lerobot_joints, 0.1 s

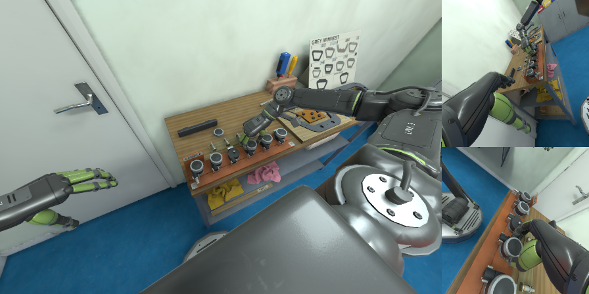R joints 89 83 -107 102 124 -60 -77, 364 -352 61, -1 0 -100, 17 99 0, 41, tips 14 19 124, 24 74 125, 7 75 124, -10 43 56, -22 42 51. L joints 54 84 -52 134 114 -44 -31, 332 171 197, 10 -29 -95, -33 89 -31, 96, tips 15 12 123, 21 -106 124, 4 -106 125, -13 -107 122, -28 -104 102. Torso joints 412. Base. Head -30 52. Camera 83 -36 554, 53 -31 -79, -50 -87 0
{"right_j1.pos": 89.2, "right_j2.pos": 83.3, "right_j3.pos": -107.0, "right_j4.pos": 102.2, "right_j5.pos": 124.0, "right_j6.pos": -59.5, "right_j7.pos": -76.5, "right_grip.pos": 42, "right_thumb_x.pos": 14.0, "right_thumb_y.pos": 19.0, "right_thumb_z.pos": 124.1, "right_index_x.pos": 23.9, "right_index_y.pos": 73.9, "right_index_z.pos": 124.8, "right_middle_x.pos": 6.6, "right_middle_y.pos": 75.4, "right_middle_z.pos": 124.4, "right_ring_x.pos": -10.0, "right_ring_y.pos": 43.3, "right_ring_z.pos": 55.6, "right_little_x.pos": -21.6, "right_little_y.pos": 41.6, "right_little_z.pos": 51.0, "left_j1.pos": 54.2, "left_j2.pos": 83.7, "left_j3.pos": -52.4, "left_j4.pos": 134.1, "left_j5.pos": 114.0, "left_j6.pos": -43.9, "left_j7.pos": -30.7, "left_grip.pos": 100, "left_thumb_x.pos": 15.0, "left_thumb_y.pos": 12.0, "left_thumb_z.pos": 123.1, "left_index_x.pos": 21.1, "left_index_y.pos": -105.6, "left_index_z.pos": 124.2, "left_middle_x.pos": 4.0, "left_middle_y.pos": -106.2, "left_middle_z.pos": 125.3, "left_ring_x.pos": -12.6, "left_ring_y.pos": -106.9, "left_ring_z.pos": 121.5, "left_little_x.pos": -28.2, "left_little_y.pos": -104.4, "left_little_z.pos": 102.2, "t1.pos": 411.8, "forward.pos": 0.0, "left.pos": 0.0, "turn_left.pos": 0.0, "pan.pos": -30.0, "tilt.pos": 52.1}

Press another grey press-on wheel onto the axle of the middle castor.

{"right_j1.pos": 88.0, "right_j2.pos": 82.6, "right_j3.pos": -107.8, "right_j4.pos": 101.0, "right_j5.pos": 124.8, "right_j6.pos": -58.6, "right_j7.pos": -78.1, "right_grip.pos": 27, "right_thumb_x.pos": 19.1, "right_thumb_y.pos": 63.3, "right_thumb_z.pos": 107.2, "right_index_x.pos": 21.2, "right_index_y.pos": 52.0, "right_index_z.pos": 119.1, "right_middle_x.pos": 5.6, "right_middle_y.pos": 53.0, "right_middle_z.pos": 116.9, "right_ring_x.pos": -10.4, "right_ring_y.pos": 42.8, "right_ring_z.pos": 55.7, "right_little_x.pos": -21.0, "right_little_y.pos": 41.1, "right_little_z.pos": 51.3, "left_j1.pos": 54.4, "left_j2.pos": 83.4, "left_j3.pos": -52.3, "left_j4.pos": 133.9, "left_j5.pos": 113.8, "left_j6.pos": -44.1, "left_j7.pos": -30.3, "left_grip.pos": 100, "left_thumb_x.pos": 15.0, "left_thumb_y.pos": 11.9, "left_thumb_z.pos": 123.1, "left_index_x.pos": 21.1, "left_index_y.pos": -105.6, "left_index_z.pos": 124.2, "left_middle_x.pos": 4.0, "left_middle_y.pos": -106.2, "left_middle_z.pos": 125.3, "left_ring_x.pos": -12.6, "left_ring_y.pos": -106.9, "left_ring_z.pos": 121.5, "left_little_x.pos": -28.2, "left_little_y.pos": -104.3, "left_little_z.pos": 102.2, "t1.pos": 411.4, "forward.pos": 0.0, "left.pos": 0.0, "turn_left.pos": 0.0, "pan.pos": -30.0, "tilt.pos": 52.1}
